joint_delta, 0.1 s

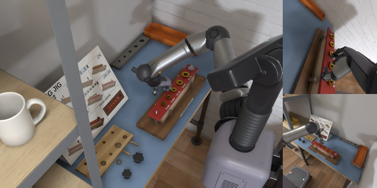R joints 133 54 24 107 95 93 -17, 392 -352 116, 0 -1 -100, -59 -81 1, 20, tips 13 17 90, 14 61 91, 5 36 62, -8 34 55. Torso joints 809. Base. Camera 124 531 1113, 26 -62 -74, -92 -39 0

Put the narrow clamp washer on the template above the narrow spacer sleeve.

R435404572518557479570501t500500500i500500500m500500500r500500500
